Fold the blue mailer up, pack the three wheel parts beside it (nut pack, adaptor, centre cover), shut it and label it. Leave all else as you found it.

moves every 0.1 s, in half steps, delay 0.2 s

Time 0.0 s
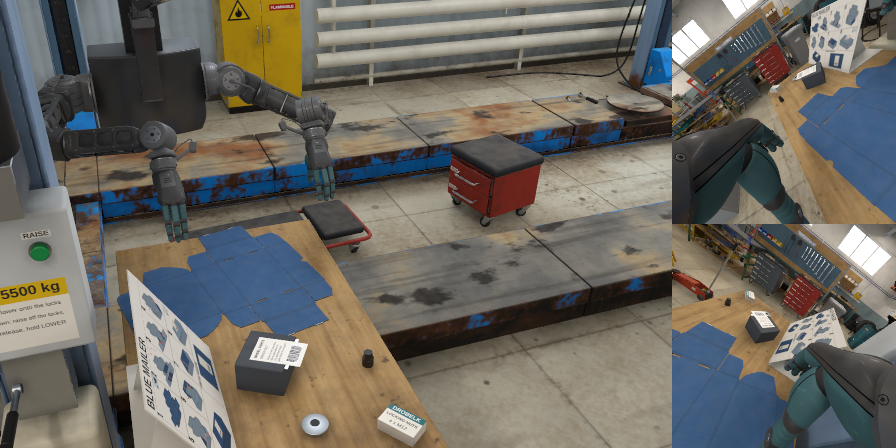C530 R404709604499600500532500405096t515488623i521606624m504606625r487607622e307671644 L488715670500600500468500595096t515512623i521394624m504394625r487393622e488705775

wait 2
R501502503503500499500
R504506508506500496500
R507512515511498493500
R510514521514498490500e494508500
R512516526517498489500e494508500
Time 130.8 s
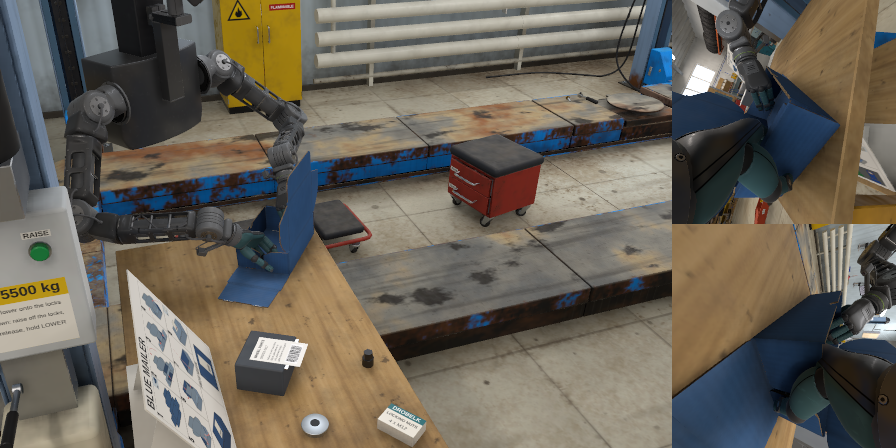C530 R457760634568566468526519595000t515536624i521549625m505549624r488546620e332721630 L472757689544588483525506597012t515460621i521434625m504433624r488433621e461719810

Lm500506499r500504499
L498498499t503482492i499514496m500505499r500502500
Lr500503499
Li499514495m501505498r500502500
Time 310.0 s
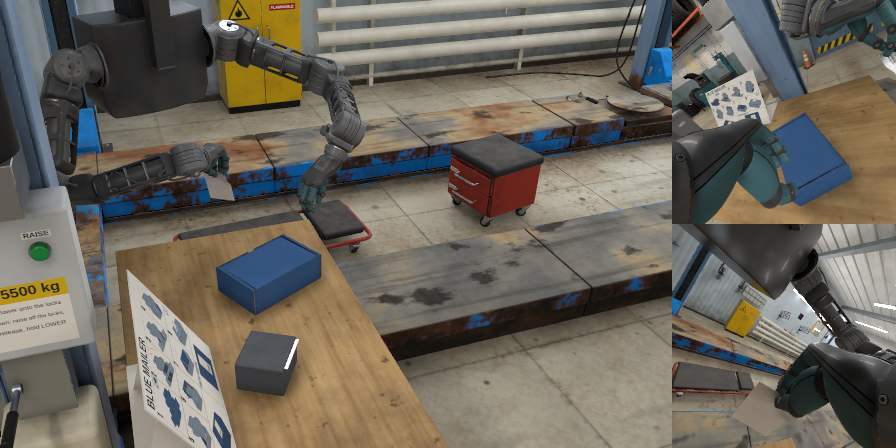C530 R418704668513592538533460586000t516541624i520552625m505553624r488547621e322693620 L486712639493600506569500572028t515473623i521431625m504428625r487429622e494657739

R524490470473552516500 L494514493t501493499i500504499m500502499r500503500
R524494468479554516500 L496514494t500501501i500501501m500504501
R525498467484556513500 L494516493t500500501i500502501r500503500
R526500465490558509500 L494516493m500504501
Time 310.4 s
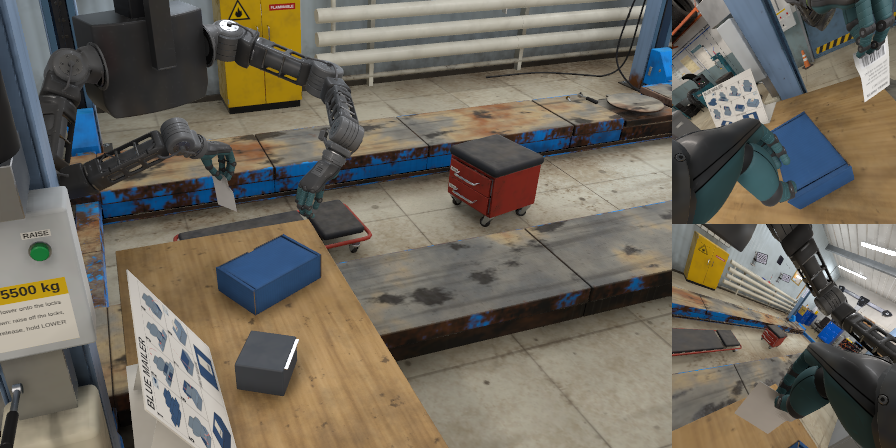C530 R424702660512598513568483572000t516541624i520552625m505552624r488547621e322688615 L484715637493600506569500572022t516470623i521434624m504430625r487432622e494659738

R524502464495560507500 L492514493t500496499i500502499m500501499r500503500
R524504464499562504500 L492514493t501487497i500507498m500503499
R524506464500562500500 L494514493t500497499i500502499m500501499r500503500
R523506466501560498500 L494514493500502500500t500493498i500505499m500504499
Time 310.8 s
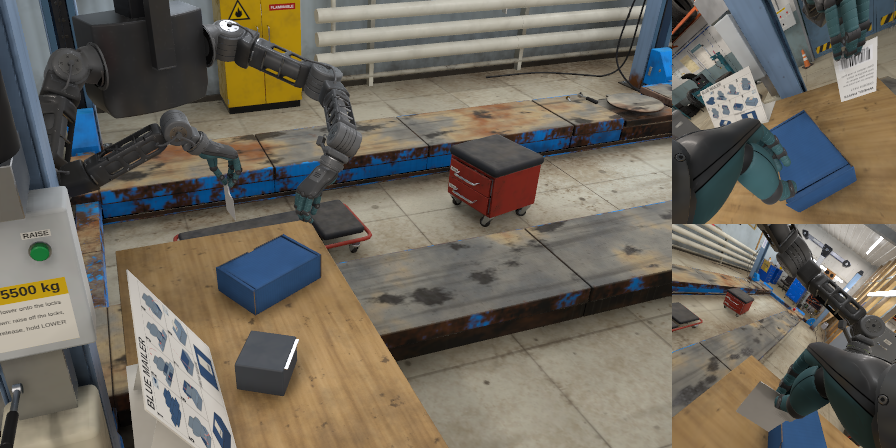C530 R429703652509600504593490535000t516541624i520552625m505552624r488547621e322688616 L483718636493600506569500572017t516467623i521437624m504434625r487435622e493660736

R523504466500560500500 L494514493t499503502i500500501m500504501r500503500
R521504465498562499500 L495514492i500501501m500503501
R522506468499562497500 L495514492t500502502i500501501m500503501r500503500
R520506469498560495500 L494516493t500497500m500501500
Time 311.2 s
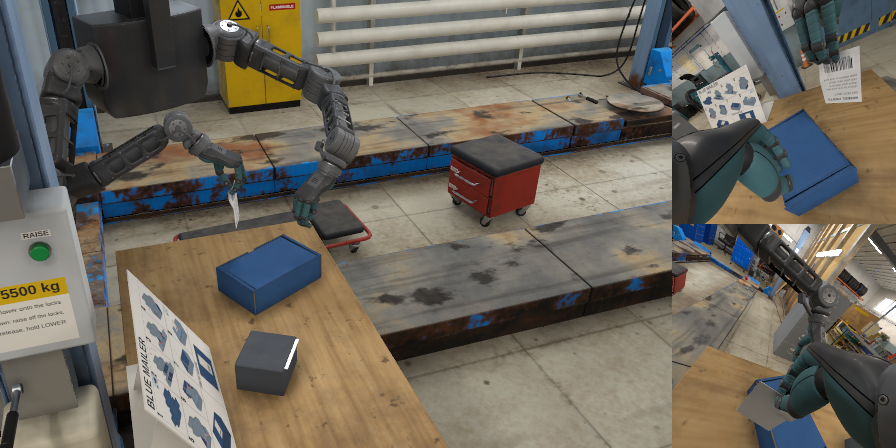C530 R434704644511599499599489490000t516541624i520552625m505552624r488547621e325693620 L482721634493600506570500572012t515465624i521439625m504438625r487439622e491662734

R519506471496560492500 L493516495t501490497i500505499m500503499r500503500
R518506475491558484500 L492514493t500497499i500501500m500501500
R515508476483554477500 L494514493t501493498i500504499m500503499r500503500
R518516468477542470500 L494514493t500502501i500499500m499500500
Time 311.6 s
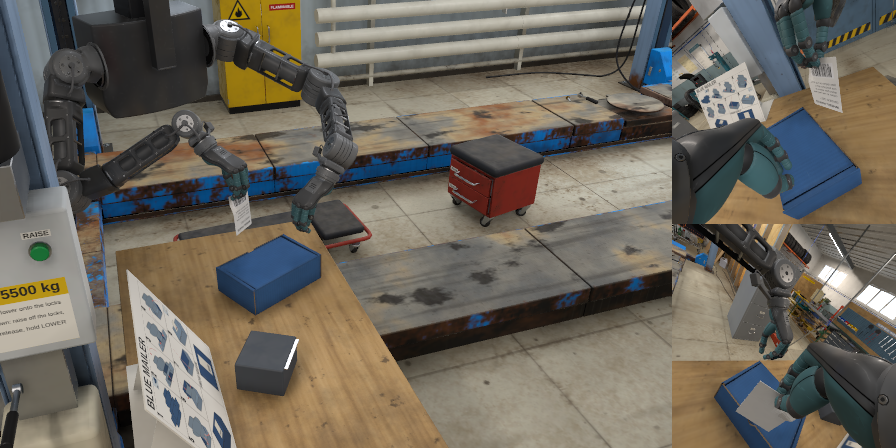C530 R439705637516598490584481449000t516541624i520552625m505552624r488547621e331698627 L480724633493600506570500572003t516460623i521443625m504441625r487442622e490663732

R525526460470528466500 L494514493501502498500t501494498i500504499m500502499r500503500
R528540453461516460500e466510511 L493514491t499501502i500502501m500504501r500506500
R529550451458506457500 L492514493i500502501
R525556454458508457500 Li500502501m500504501
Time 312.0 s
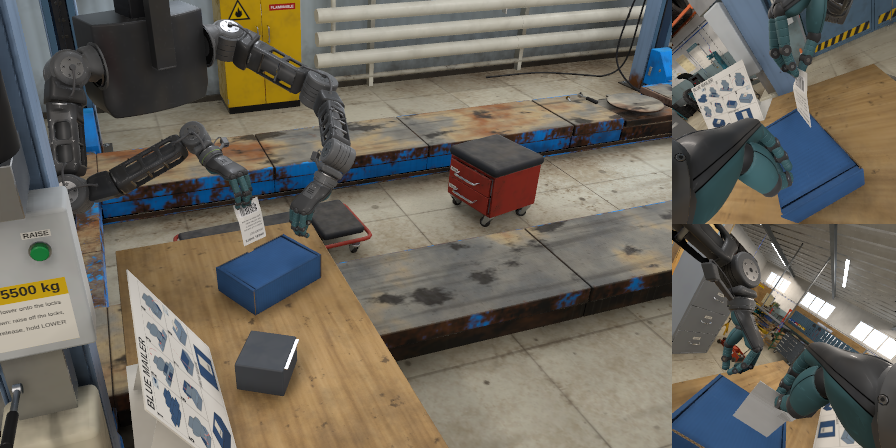C530 R445709628536586464561449439000t516541624i520552625m505552624r488547621e328702632 L479728631494600506570500571000t516457622i521445625m504443625r487445622e489665730

R525554460464512459500 L500504500t500498501i500505500m500505500
R518534479477506475500 Lt501489496i500507498m500504498
R507512492491502490500 Lt503477490i499514494m500507496
Lt503474488i499515493m501507496
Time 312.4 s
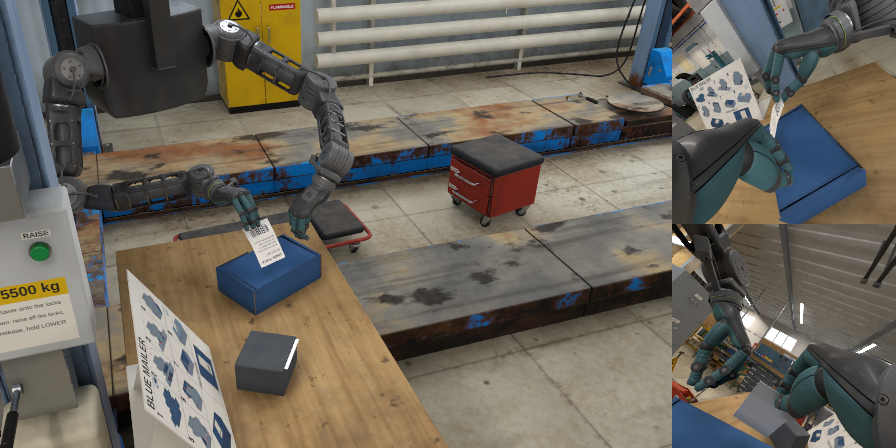C530 R451718619553563443540422452000t516541624i520552625m505552624r488547621e325705637 L479729631494600507570499571000t515458625i521448626m504448625r487449622e488665729

Rt501510496i501492497 Lt502484494i499510496m500504499
R500502500 Lt501495498i498504498m500501500
R499508497499494502500 Lt500502500i497501499m500500501
R499516496497488503500e488488481 Li499502499
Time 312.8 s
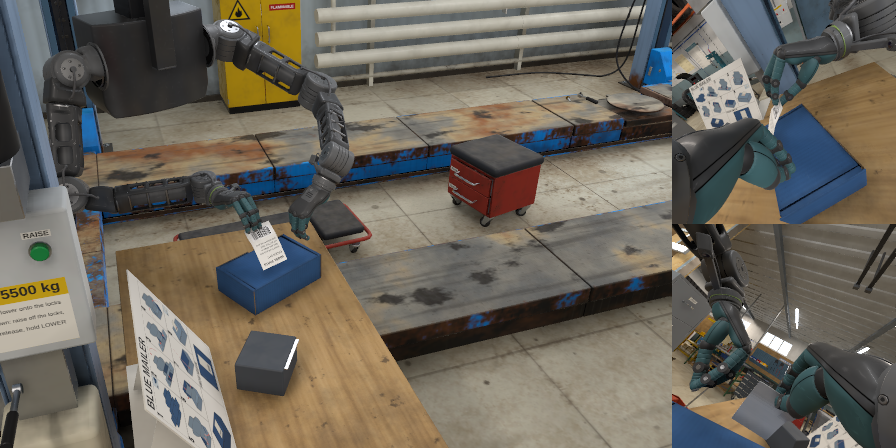C530 R451718619554561442539421453000t516541624i521552625m505552624r488547621e326706637 L478729631494600506570500571000t514453623i523448625m504449625r487449622e488665729

R498520495497486503500
R499518496497488503500 Li500502500
R499512497
R500504500500498500500
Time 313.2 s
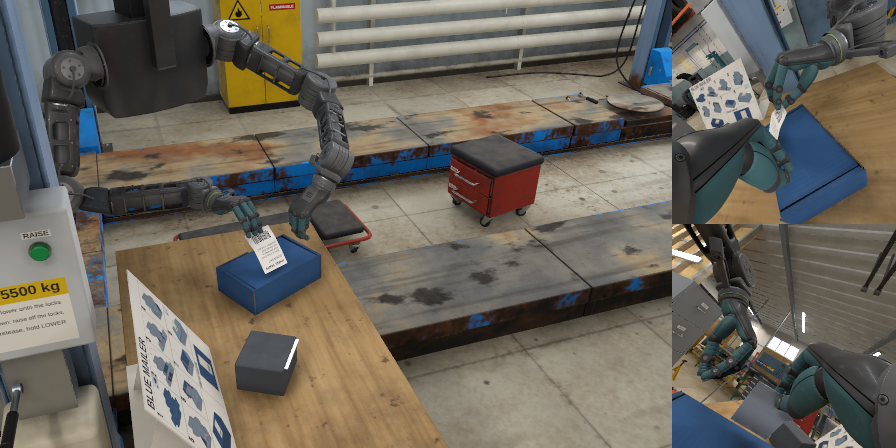C530 R450722618558561446545421458000t516541624i522552625m505552624r488547621e323703634 L478729631494600506570500571000t514456623i522447625m504449625r487449622e488665729

Lm500500499
hold
R500502500 L499500497500496500500
R500514500 L493500491502478501500e507492509
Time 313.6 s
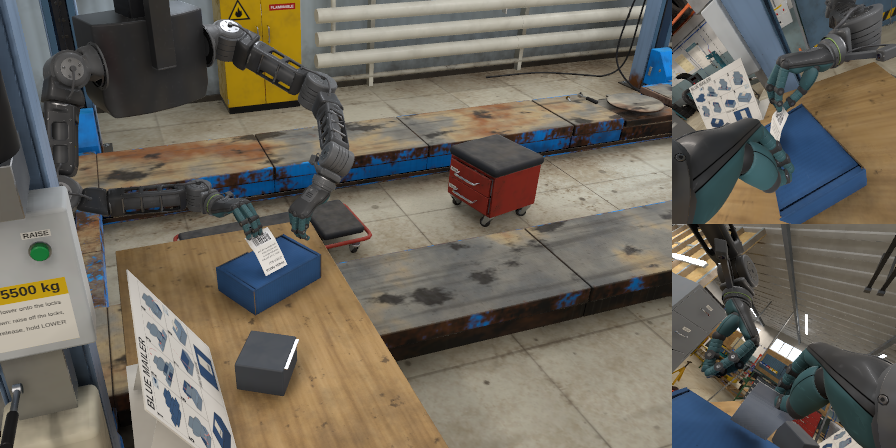C530 R451723618558561446545421459000t516541624i522552625m505552624r488547621e323703634 L478729631494600506570500571000t514456623i522447626m504449625r487449622e488665729

R499526502 L487500484504458499500
R493528508498500499500 L486498480507448498500
R487526512497500497500 L485500477507446498500
R482528515495500496500 L483500477505446498500
